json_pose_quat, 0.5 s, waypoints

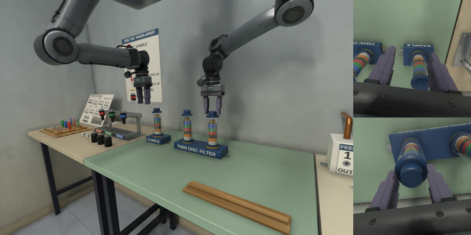R 338 -46 1001, 0 0 -100, -6 100 0, 47. L 218 274 1052, 0 0 -100, 14 99 0, 53. Base. Camera -367 -381 1130, 78 60 -19, 60 -80 -4
{"right": {"position": [0.338, -0.046, 1.001], "rotation": [0.001, 0.031, -1.000, -0.002], "gripper": 0.047}, "left": {"position": [0.218, 0.274, 1.052], "rotation": [0.001, -0.072, -0.997, -0.001], "gripper": 0.053}, "base": [0.000, 0.000, 0.000]}

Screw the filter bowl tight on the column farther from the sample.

{"right": {"position": [0.337, -0.046, 1.001], "rotation": [0.002, 0.335, -0.942, -0.001]}}
